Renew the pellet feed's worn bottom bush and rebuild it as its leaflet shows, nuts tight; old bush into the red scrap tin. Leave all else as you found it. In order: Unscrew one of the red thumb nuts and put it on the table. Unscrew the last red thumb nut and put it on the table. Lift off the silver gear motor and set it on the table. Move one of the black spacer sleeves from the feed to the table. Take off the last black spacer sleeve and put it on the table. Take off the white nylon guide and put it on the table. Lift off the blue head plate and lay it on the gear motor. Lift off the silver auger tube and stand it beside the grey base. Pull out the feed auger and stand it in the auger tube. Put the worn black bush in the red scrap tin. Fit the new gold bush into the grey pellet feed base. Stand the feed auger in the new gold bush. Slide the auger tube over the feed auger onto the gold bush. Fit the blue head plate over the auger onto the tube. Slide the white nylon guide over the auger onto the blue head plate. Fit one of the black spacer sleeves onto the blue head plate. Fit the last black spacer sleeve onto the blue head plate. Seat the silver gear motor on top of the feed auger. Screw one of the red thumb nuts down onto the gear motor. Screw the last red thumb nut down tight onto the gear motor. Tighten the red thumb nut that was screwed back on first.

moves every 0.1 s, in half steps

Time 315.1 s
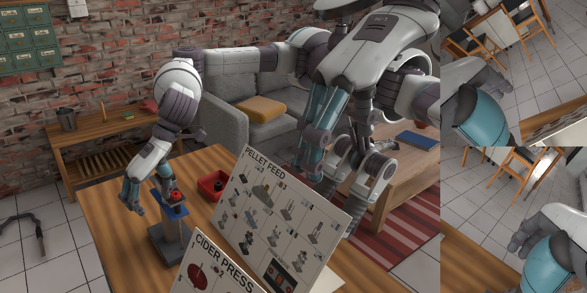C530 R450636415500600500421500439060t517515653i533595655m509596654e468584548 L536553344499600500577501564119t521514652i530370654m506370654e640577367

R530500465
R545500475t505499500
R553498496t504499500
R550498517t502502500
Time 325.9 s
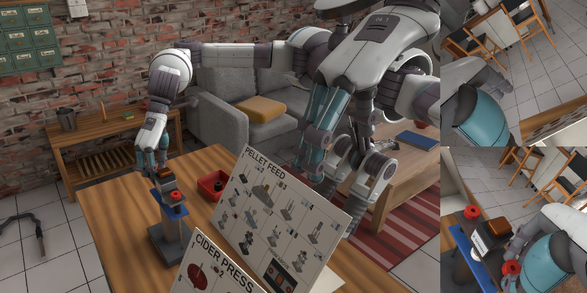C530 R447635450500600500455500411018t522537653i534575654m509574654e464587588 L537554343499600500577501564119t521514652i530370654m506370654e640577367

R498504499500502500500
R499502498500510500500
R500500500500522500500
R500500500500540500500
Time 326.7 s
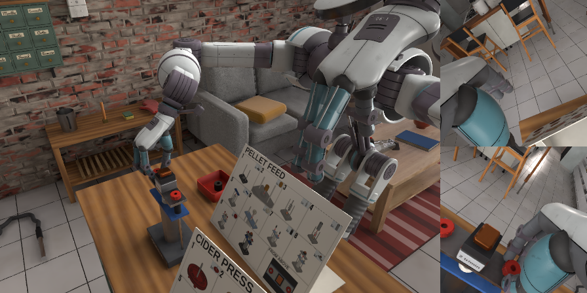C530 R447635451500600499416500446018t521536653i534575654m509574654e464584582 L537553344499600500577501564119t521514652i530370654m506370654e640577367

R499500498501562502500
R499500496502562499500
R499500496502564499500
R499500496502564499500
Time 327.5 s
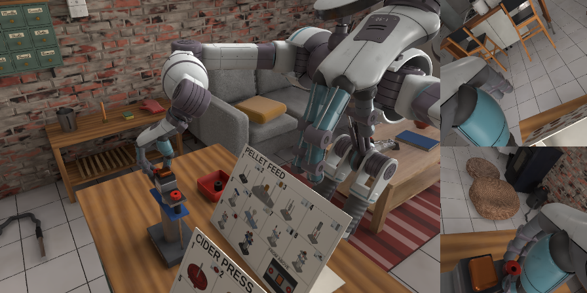C530 R447635450500600500402500518018t520536653i534575654m509574654e466581561 L537553343499600500577501564119t521514652i530370654m506370654e640577367

R498494499500506500500
R498492499
R497490497
hold
hold
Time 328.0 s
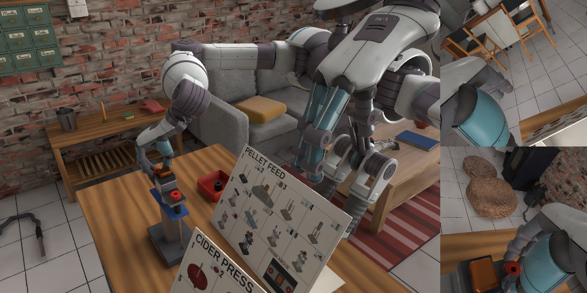C530 R447635451500600500402500519018t521536653i534575654m508574654e466581560 L537553343499600500577501564119t521514652i530370654m506370654e640577367

Rt502509498i499497499m500497499
Rt499500500i500499500m500499500
Rt500499500i500501500m500501500
hold
Rt501501500i500502500m500501500
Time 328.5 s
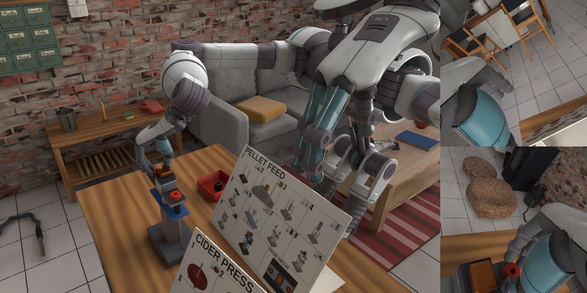C530 R447634450500600500402500519022t520533654i534575654m508576655e466581560 L537553343499600500577501564119t521514652i530370654m506370654e640577367

R500498500t501500500i500502500m500501500
Rt501496499i500506500m500505499
Rt501493499i500510500m500512499
Rt501490499i500512500m500513500
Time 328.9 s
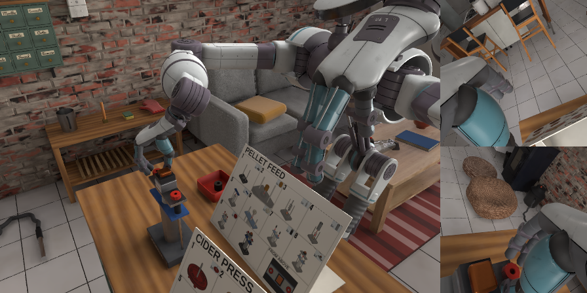C530 R447633450500600500402500519035t521528653i534584654m508584654e466580560 L537554343499600500577501564119t521514652i530370654m506370654e640577367

Rt500490500i500512500m501513500
Rt500492500i500510500m501509500
Rt500496500
Rt500499500
hold
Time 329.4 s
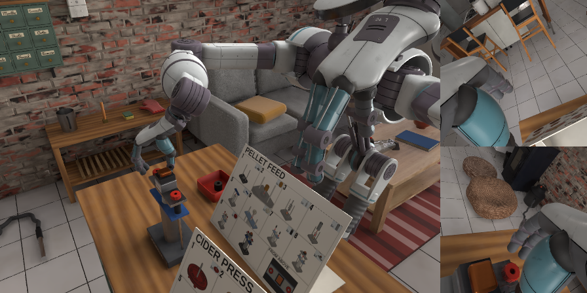C530 R447633450500600500402500519055t521519653i534595654m509595654e466581560 L537554343499600500577501564119t521514652i530370654m506370654e640577367

R500500500500496500500
R499500498500490500500
R498502499500480500500
R496502499500472500500
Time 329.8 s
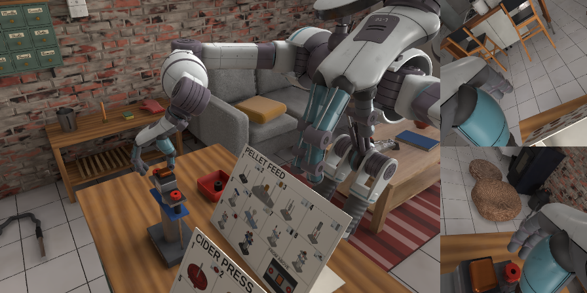C530 R447634450500600500401500512055t521520653i534596654m509595654e466580562 L537554343499600500577501564119t521514652i530370654m506370654e640577367

R494502500500468500500
R495502497500466500500
R494504500500466500500
R495504497498466501500
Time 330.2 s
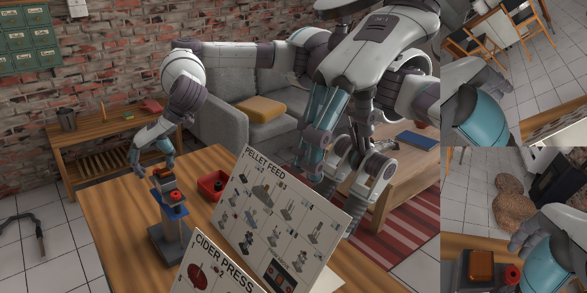C530 R446634450500600501401500488055t521520653i534596654m509595654e465581568 L537554343499600500577501564119t521514652i530370654m506370654e640577367

R495504497498466501500
R496502499498466501500
R493502498499470498500
R491502496499480498500
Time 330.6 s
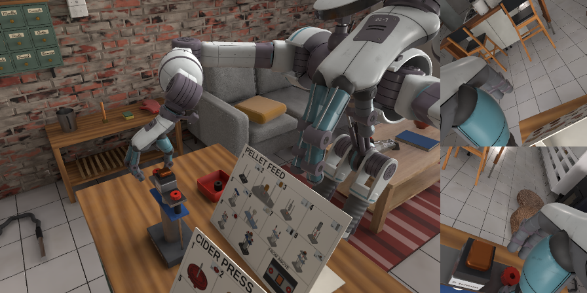C530 R444635449500600501406500465055t521520653i534596654m509595654e464582574 L537554343499600500577501564119t521514652i530370654m506370654e640577367

R488502495
R488502495498496501500
R491502496t500502500
R494502500500500500500t501505500
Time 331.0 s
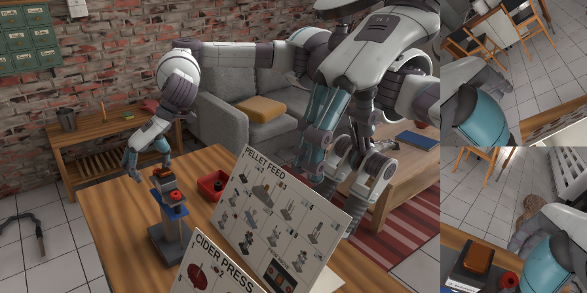C530 R443635448500600500408500460059t521515653i534596654m509595654e464582575 L537554343499600500577501564119t521514652i530370654m506370654e640577367

hold
Rt501508500
Rt500509500
R497502497t500510500
R497502490t500510500
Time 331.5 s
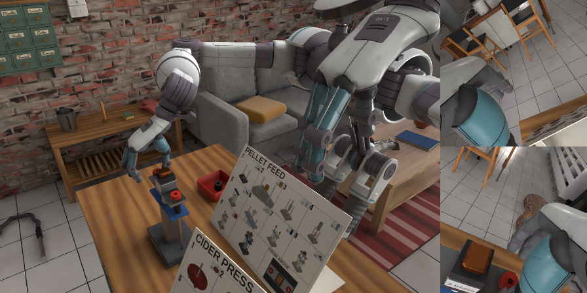C530 R443635448500600500408500460059t521516653i534596654m509595654e464582575 L537553344499600500577501564119t521514652i530370654m506370654e640577367

R498502486t501511500
R498502484
R494504485t502513499
R490504486t502513499
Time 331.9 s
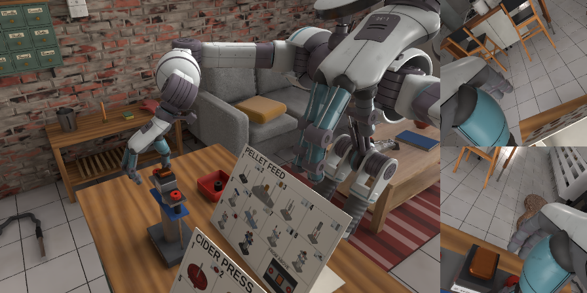C530 R443635445500600500408500460058t521517654i534596654m509595654e464582572 L537553344499600500577501564119t521514652i530370654m506370654e640577367

R488502487t501514499
R487502489
R485502492
R486502494t497507498
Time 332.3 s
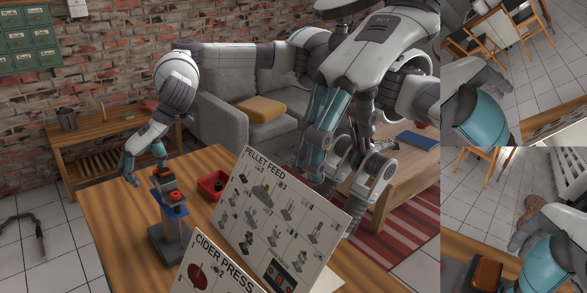C530 R441635443500600500408500461047t525528653i534596654m509595654e464582569 L537554343499600500577501564119t521514652i530370654m506370654e640577367

R486502496t496502499
R487500497t496498499
R485500500t495496500
R486502502t495494500
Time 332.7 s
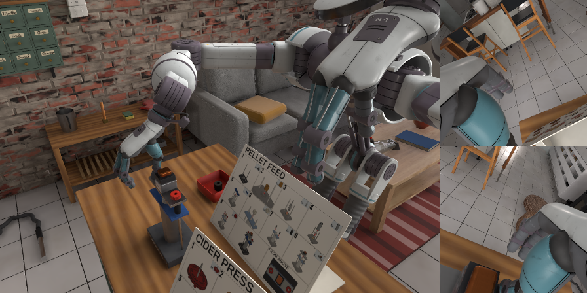C530 R439635442500600500408500461047t523528652i534596654m509595654e465582568 L537554343499600500577501564119t521514652i530370654m506370654e640577367

R487502504t495494500
R485502506t495494500
R486502510t495494500
R487502512t495494501
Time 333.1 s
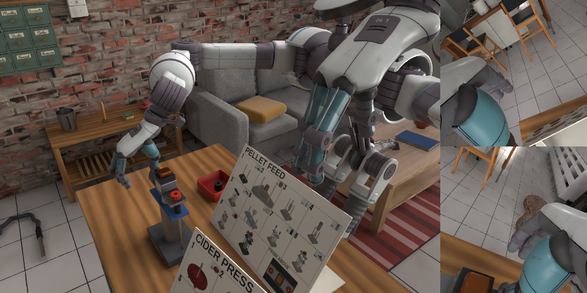C530 R436635442500600500408500461050t523524652i534596654m509595654e465583569 L537554343499600500577500564119t521514652i530370654m506370654e640577367

R489502513t495493501
R492502517
R495504518t494492500
R497504518t494491500
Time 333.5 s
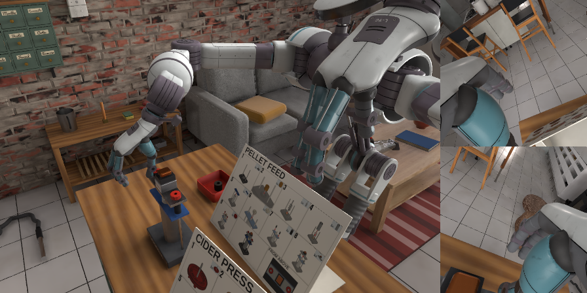C530 R434635444500600500408500461050t522525653i534596654m509595654e464583571 L536554343499600500577500564119t521514652i530370654m506370654e640577367

R500504516t494490500
R502502516t496489500
R504502515t498488500
R508502514
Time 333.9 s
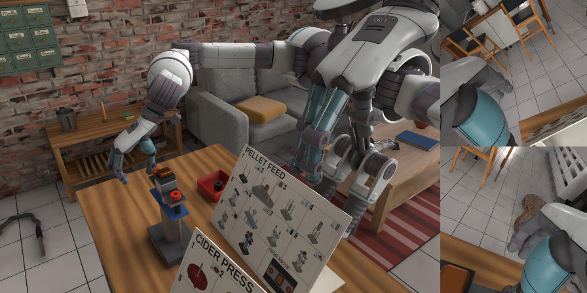C530 R433635447500600500408500461054t517521653i534596654m509595654e464583574 L536554343499600500577500564119t521514652i530370654m506370654e640577367

R512502513t502490500
R513502511t503492501
R513502509t505494501
R512502507t506496501
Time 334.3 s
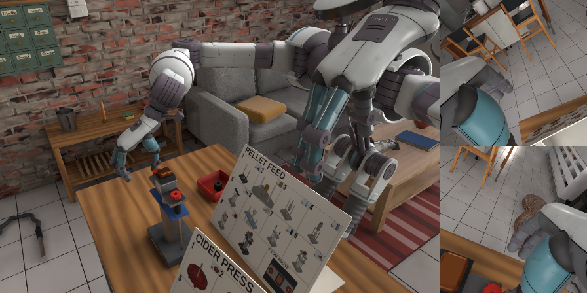C530 R435635450500600500408500460060t516515653i534596654m509595654e464583576 L536554344499600500577501564119t521514652i530370654m506370654e640577367

R514502504t506498501
R516500504t506500500
R517500501t507501500
R518500497t507502500
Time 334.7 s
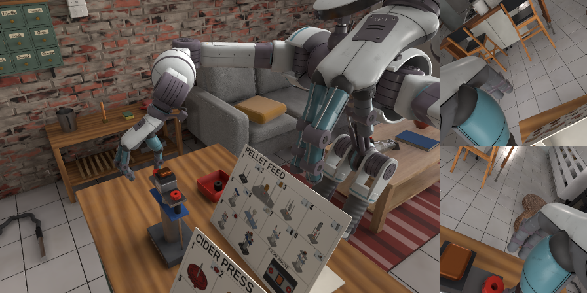C530 R437635451500600500408500460059t519516653i534596654m509595654e464583578 L536554344499600500577501564119t521514652i530370654m506370654e640577367

R517500495
R517500493t507502500
R516500489
R515500487t507504500
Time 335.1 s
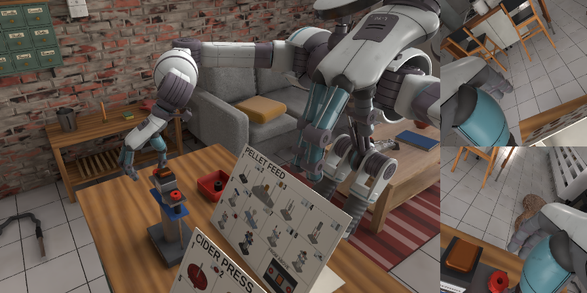C530 R440635451500600500408500460059t520516653i534596654m509595654e464583577 L536553344499600500577501564119t521514652i530370654m506370654e640577367

R513500486
R510500485t507507500
R508500483
R503500482t506509500
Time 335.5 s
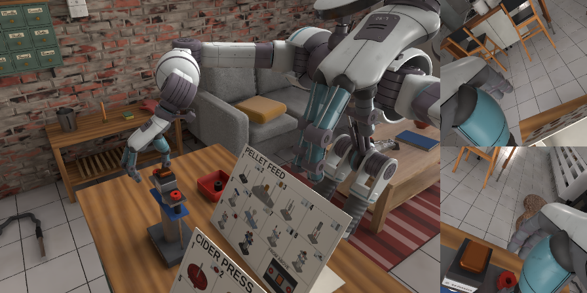C530 R443635448500600500408500460060t523515653i534596654m509595654e464583575 L537553344499600500577501564119t521514652i530370654m506370654e640577367

R501500483t504510500
R498502486t502511500
R496502487t499510500
R494502487
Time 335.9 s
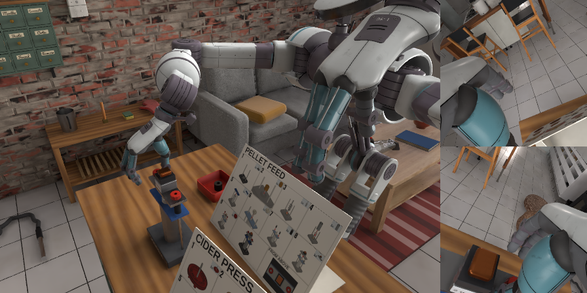C530 R443635445500600500408500460055t527520654i534596654m509595654e464583572 L537553343499600500577501564119t521514652i530370654m506370654e640577367

R490500488t496508499
R489502491t495506499
R487502491t494505499
R488500493t494504499
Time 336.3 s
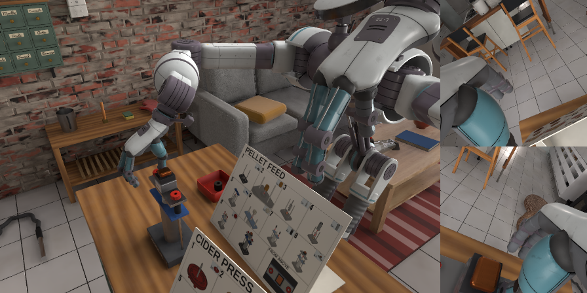C530 R441635443500600500408500460051t526524654i534596654m509595654e464583570 L537554343499600500577501564119t521514652i530370654m506370654e640577367

R486500496t494502499
R487500497t495500499
R485502500t495499499
R484502502t494499499
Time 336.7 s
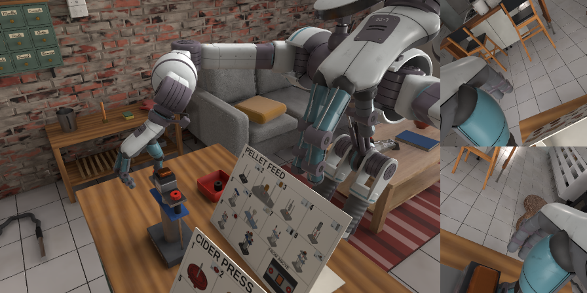C530 R439635442500600500408500461051t523524653i534596654m509595654e465583568 L537554343499600500577501564119t521514652i530370654m506370654e640577367

R485502504t494498500
R483500507t493498500
R484500511t493497500
R487500514t493497500
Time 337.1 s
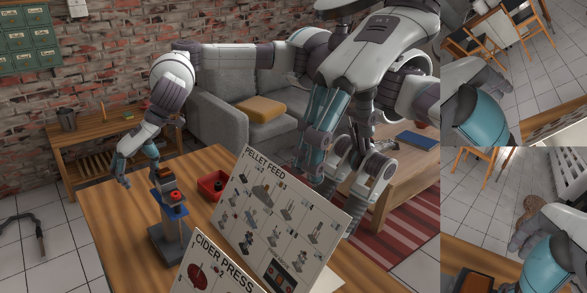C530 R436635442500600500408500461051t522524653i534596654m509595654e464583569 L537554343499600500577500564119t521514652i530370654m506370654e640577367

R490502515t494496500
R492502515t494494500
R494502516t495493500
R498502515t496492500
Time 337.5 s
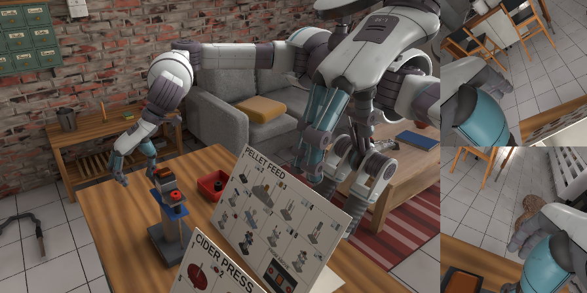C530 R434635444500600500408500461050t519525653i534596654m509595654e464583571 L536554343499600500577500564119t521514652i530370654m506370654e640577367

R500502515t497491500
R502502514t499491501
R504502515t500490501
R506502515t501491501
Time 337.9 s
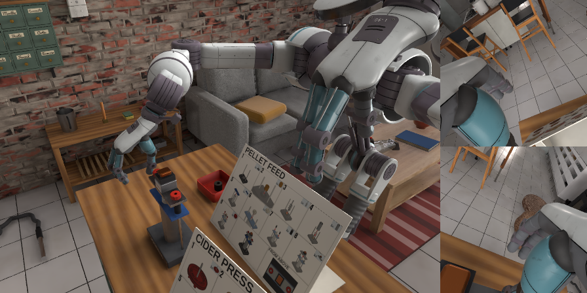C530 R433635447500600500408500461053t517522653i534596654m509595654e464583574 L536554343499600500577500564119t521514652i530370654m506370654e640577367

R510502514t503491501
R511502511
R513502509t505493500
R514502506t505495500
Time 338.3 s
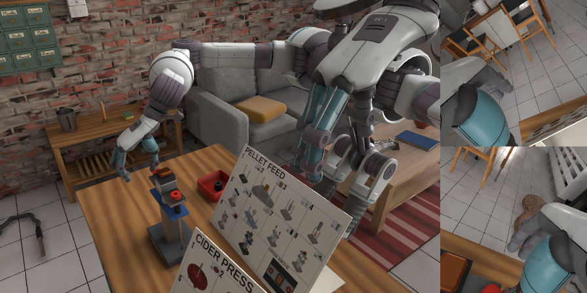C530 R435635450500600500408500460058t518517653i534596654m509595654e464583576 L536554344499600500577501564119t521514652i530370654m506370654e640577367

R516502506t505497500
R518500503t506498500
R516500500
R518500497t506499500
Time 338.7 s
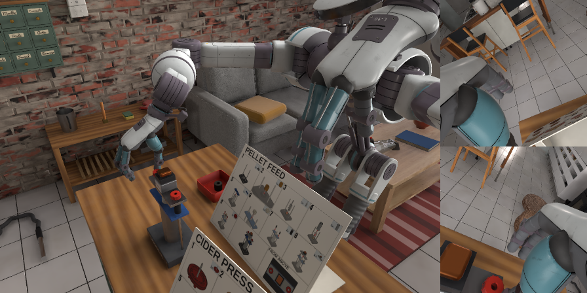C530 R437635451500600500408500460058t519516653i534596654m509595654e464583578 L536553344499600500577501564119t521514652i530370654m506370654e640577367

R517500495t507500501
R517500493t507502501
R516500489t507503501
R515500487t507504500
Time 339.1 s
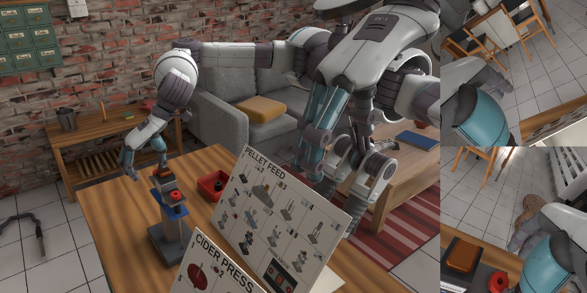C530 R440635451500600500408500460060t520515654i534596654m509595654e464583577 L537553344499600500577501564119t521514652i530370654m506370654e640577367

R513500486t507505500
R508500485t507507500
R505500488t505508499
R502502493t504510499
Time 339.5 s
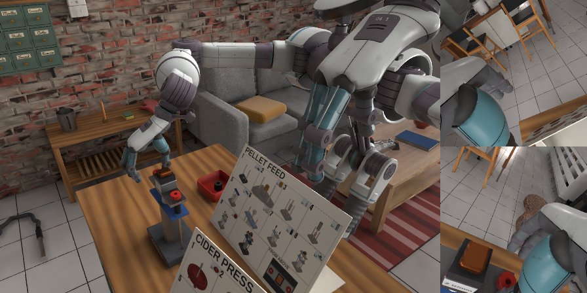C530 R442635448500600500408500460060t524514654i534596654m509595654e464583575 L537553344499600500577501564119t521514652i530370654m506370654e640577367

Rt502511499
hold
Rt501511499
R496500495t500512499
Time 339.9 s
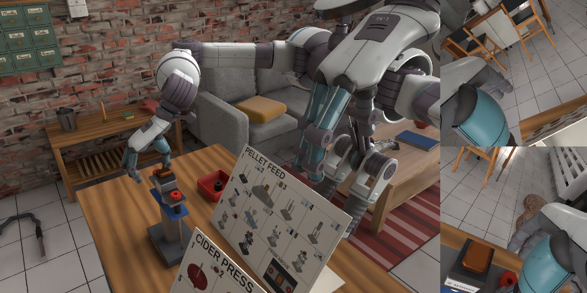C530 R443635448500600500408500460059t525516653i534596654m509595654e464583575 L537553344499600500577501564119t521514652i530370654m506370654e640577367

R499500490t499513499
R498500486
R496500485t500514499
R493500483t500514499
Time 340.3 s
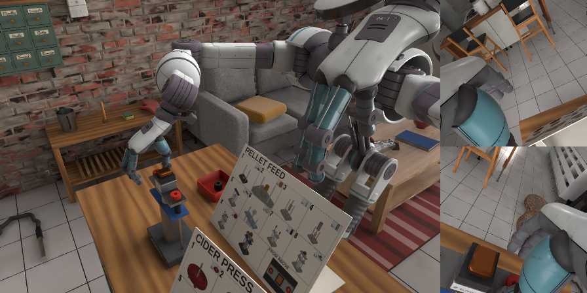C530 R443635446500600500408500460057t524518653i534596654m509595654e464583573 L537553344499600500577501564119t521514652i530370654m506370654e640577367

R490500486t499515499
R489502489
R487502491t496510498
R486500494t495507499
